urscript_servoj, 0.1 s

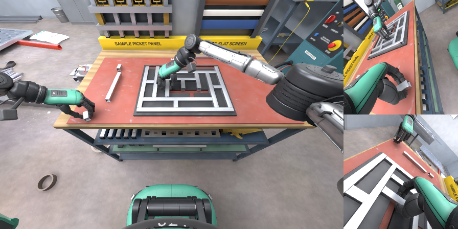R joints 93 17 -83 58 109 -63 -57, 617 21 30, 1 0 -100, 0 100 0, 16, tips 15 32 124, 23 62 125, 7 63 125, -10 43 56, -22 42 51. L joints 40 91 -40 106 120 -53 -61, 460 358 29, 0 0 -100, -48 88 0, 18, tips 15 -28 124, 24 -61 125, 7 -61 125, -10 -40 66, -22 -40 59. Torso joints 144. Base. Head 0 41. Camera 193 0 427, 56 0 -83, 0 -100 0
servoj([1.6209, 0.2947, -1.4573, 1.0191, 1.9040, -1.1039, -1.0031]) # right
rq_move(213) # right
set_thumb([0.015, 0.032, 0.124]) # right
set_index([0.023, 0.062, 0.125]) # right
set_middle([0.007, 0.063, 0.125]) # right
set_ring([-0.010, 0.043, 0.056]) # right
set_little([-0.022, 0.042, 0.051]) # right
servoj([0.7020, 1.5893, -0.6945, 1.8432, 2.0951, -0.9283, -1.0627]) # left
rq_move(208) # left
set_thumb([0.015, -0.028, 0.124]) # left
set_index([0.024, -0.061, 0.125]) # left
set_middle([0.007, -0.061, 0.125]) # left
set_ring([-0.010, -0.040, 0.066]) # left
set_little([-0.022, -0.040, 0.059]) # left
set_torso([0.144])
set_base([0.000, 0.000, 0.0000])
set_head([-0.0011, 0.7179])

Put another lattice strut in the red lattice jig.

servoj([1.6215, 0.2957, -1.4575, 1.0199, 1.9031, -1.1044, -1.0026]) # right
rq_move(252) # right
set_thumb([0.015, 0.035, 0.123]) # right
set_index([0.023, 0.061, 0.124]) # right
set_middle([0.006, 0.061, 0.124]) # right
set_ring([-0.010, 0.043, 0.055]) # right
set_little([-0.021, 0.042, 0.051]) # right
servoj([0.7073, 1.5987, -0.6887, 1.8495, 2.1014, -0.9357, -1.0570]) # left
rq_move(253) # left
set_thumb([0.016, -0.043, 0.120]) # left
set_index([0.023, -0.056, 0.123]) # left
set_middle([0.006, -0.057, 0.123]) # left
set_ring([-0.010, -0.040, 0.064]) # left
set_little([-0.021, -0.040, 0.056]) # left
set_base([0.000, 0.000, -0.0001])
